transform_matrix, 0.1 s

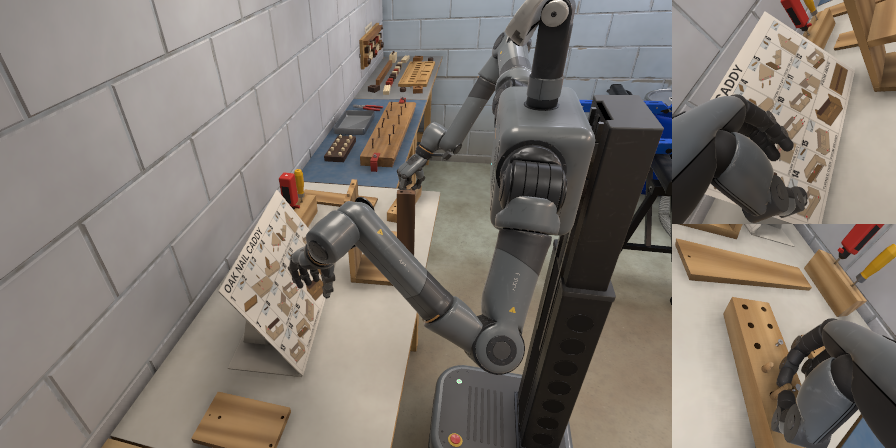R 379 -407 49, 0 1 -100, 82 57 1, 0, tips 16 35 107, 25 54 108, 6 45 64, -14 43 56. L 476 320 237, 0 0 -100, -76 65 0, 41, tips 17 -18 123, 26 -75 125, 6 -75 125, -15 -75 121. Base. Camera 189 993 892, 27 -78 -57, -96 -27 -8
right matrix: -0.572 0.820 0.003 0.379 0.820 0.572 0.008 -0.407 0.005 0.007 -1.000 0.049; gripper: 0.000; thumb: 0.016 0.035 0.107; index: 0.025 0.054 0.108; middle: 0.006 0.045 0.064; ring: -0.014 0.043 0.056
left matrix: -0.646 -0.763 0.005 0.476 -0.763 0.646 0.001 0.320 -0.003 -0.003 -1.000 0.237; gripper: 0.041; thumb: 0.017 -0.018 0.123; index: 0.026 -0.075 0.125; middle: 0.006 -0.075 0.125; ring: -0.015 -0.075 0.121
base: 0.000 0.000 0.000

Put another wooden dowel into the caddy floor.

right matrix: -0.580 0.815 0.002 0.380 0.815 0.580 0.009 -0.404 0.006 0.007 -1.000 0.067; thumb: 0.018 0.039 0.105; index: 0.025 0.050 0.107; ring: -0.013 0.042 0.057
left matrix: -0.646 -0.763 0.005 0.476 -0.763 0.646 0.001 0.320 -0.004 -0.003 -1.000 0.236; thumb: 0.017 -0.017 0.123
